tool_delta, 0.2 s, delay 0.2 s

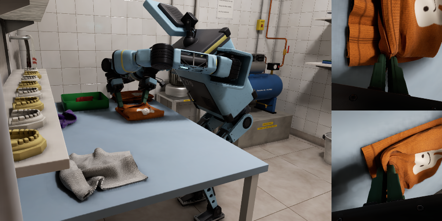R -106 331 1274, -15 81 -57, 58 -39 -72, 4. L -212 329 1183, 28 88 -38, 37 -47 -81, 6. Base. Camera 1129, 1 28 96, 100 -3 0

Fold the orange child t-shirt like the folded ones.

R496501492485504502523 L501500492493500500521 B500500500
